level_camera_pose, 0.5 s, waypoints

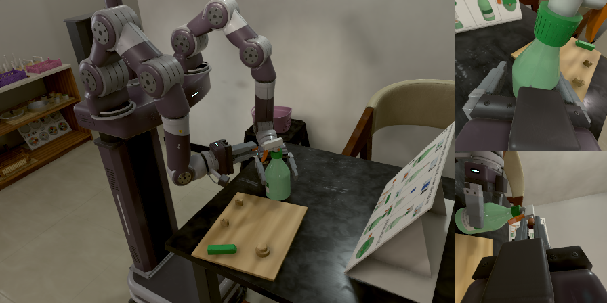R 20 541 952, 91 0 42, 1 -100 -1, 14. L 103 674 985, 13 37 -92, -99 -1 -15, 94. Base. Camera 1488, -5 49 87, 100 10 0
R505635488591500542501400499014 L526668496513537408401499485094 B500500500

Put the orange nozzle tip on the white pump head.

R505635488592501539501400500000
